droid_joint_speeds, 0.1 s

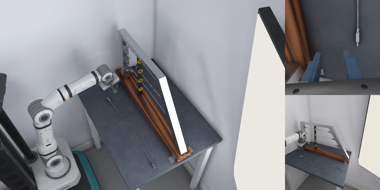R joints -8 3 86 11 75 92, 539 110 97, 25 22 -94, -96 -5 -27, 36. Torso joints 56. Base. Camera 194 -910 1322, 30 56 -77, 88 -48 -1

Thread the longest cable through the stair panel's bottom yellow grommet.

[0.21, 0.16, -0.04, 0.23, 0.66, -0.20, 0.67, 0.000, 0.000, 0.000, 0.00]
